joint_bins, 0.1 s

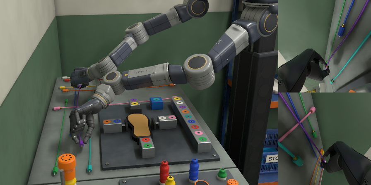R joints 18 64 -91 53 8 -89 51, 629 -292 47, -16 -73 -67, 95 -30 10, 2, tips 13 36 124, 16 60 125, 7 45 63, -10 41 57, -22 41 52. L joints 5 62 -77 38 -3 -59 34, 737 185 47, 24 71 -66, -97 23 -10, 3, tips 17 -34 124, 16 -59 125, 7 -45 63, -10 -43 56, -22 -42 51. Torso joints 593. Base. Camera 921 1118 593, -36 -85 -38, -92 39 0

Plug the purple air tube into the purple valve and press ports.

128 128 128 128 128 128 128 0 128 128 128 128 128 128 128 128 128 128 128 128 128 128 128 128 128 128 128 128 128 128 0 128 128 128 128 128 128 128 128 128 128 128 128 128 128 128 128 128 128 128
